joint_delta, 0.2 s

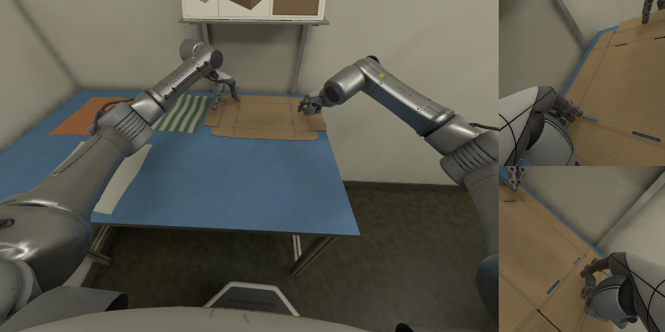R joints 63 47 -47 82 -127 67 -147, 757 -170 840, 6 0 -100, 98 17 6, 0, tips 27 85 102, 31 119 131, 5 44 71, -11 41 64. L joints 68 31 -41 60 66 -70 -5, 842 166 849, -5 3 -100, -78 62 6, 104, tips 9 10 133, 25 -113 135, 6 -113 136, -11 -113 132. Torso joints 591. Base. Head 5 50. Camera 134 6 1285, 64 6 -77, 9 -100 0

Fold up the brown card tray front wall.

R516487503397553469399500t500500500i500500500m500500499r500500501 L495508499499463506568500t500500500i500500500m500500500r500500500 B500500500
